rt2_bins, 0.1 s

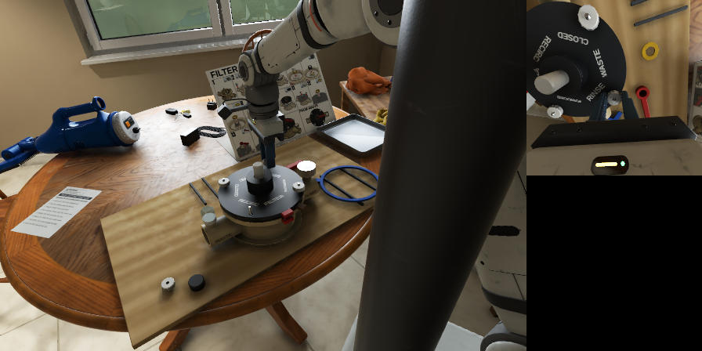R 295 526 132, -1 1 -100, 57 82 0, 26. Base. Camera -214 145 529, 64 51 -57, 56 -82 -10

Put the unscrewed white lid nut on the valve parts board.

0 128 128 128 128 128 128 224 128 128 128
